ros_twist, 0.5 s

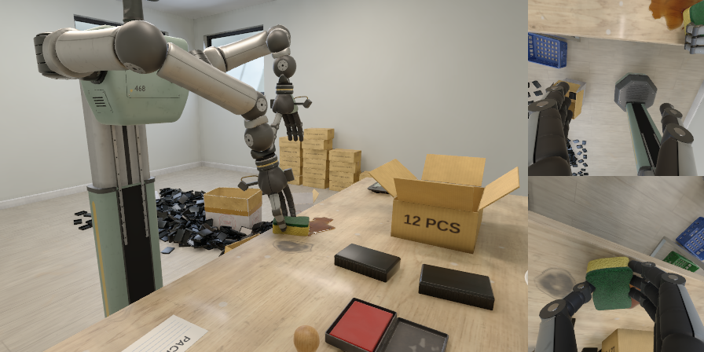R 575 56 30, 22 15 -96, -46 89 3, 45, tips 0 -37 145, 23 26 147, 0 26 147, -23 25 147. L 428 286 218, 0 0 -100, 0 -100 0, 126, tips 0 76 145, 23 -74 147, 0 -74 147, -23 -74 147. Camera 1036 -655 340, -58 78 -22, 81 59 -1

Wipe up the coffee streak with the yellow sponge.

right_twist: {linear: {x: 0.004, y: 0.028, z: 0.000}, angular: {x: 0.00, y: 0.00, z: 0.00}}
right_gripper: {position: 0.030}
right_thumb: {thumb_x: 0.000, thumb_y: 0.000, thumb_z: 0.000}
right_index: {index_x: 0.000, index_y: 0.000, index_z: 0.000}
right_middle: {middle_x: 0.000, middle_y: 0.000, middle_z: 0.000}
right_ring: {ring_x: 0.000, ring_y: 0.000, ring_z: 0.000}
left_twist: {linear: {x: 0.000, y: 0.000, z: 0.000}, angular: {x: 0.00, y: 0.00, z: 0.00}}
left_gripper: {position: 0.126}
left_thumb: {thumb_x: 0.000, thumb_y: 0.000, thumb_z: 0.000}
left_index: {index_x: 0.000, index_y: 0.000, index_z: 0.000}
left_middle: {middle_x: 0.000, middle_y: 0.000, middle_z: 0.000}
left_ring: {ring_x: 0.000, ring_y: 0.000, ring_z: 0.000}
